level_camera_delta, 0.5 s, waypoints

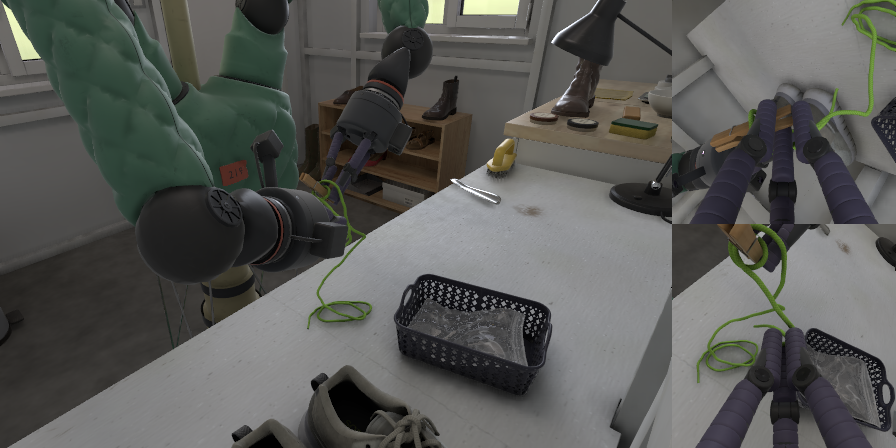R -6 251 469, 43 42 80, 60 -79 9, 4. L -11 239 551, -48 71 -52, 48 71 52, 14. Camera 440, -1 47 89, 100 2 0

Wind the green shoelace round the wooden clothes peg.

R528422548462501525496 L500500501500500500486
